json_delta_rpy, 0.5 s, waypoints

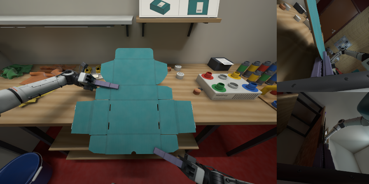R 301 -46 744, 24 95 21, -47 -7 88, 3. L 521 177 898, -2 -99 -12, -56 -9 82, 3. Base. Head 8 42. Camera 154 12 1211, 74 10 -67, 14 -99 0

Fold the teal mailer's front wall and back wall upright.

{"right": {"position": {"x": -12.8, "y": -2.4, "z": 50.1}, "rotation": {"roll": -6.1, "pitch": 33.9, "yaw": -1.7}, "grip": 0.00}, "left": {"position": {"x": -1.6, "y": -0.8, "z": -11.1}, "rotation": {"roll": 2.5, "pitch": -14.8, "yaw": -0.8}, "grip": 0.00}}
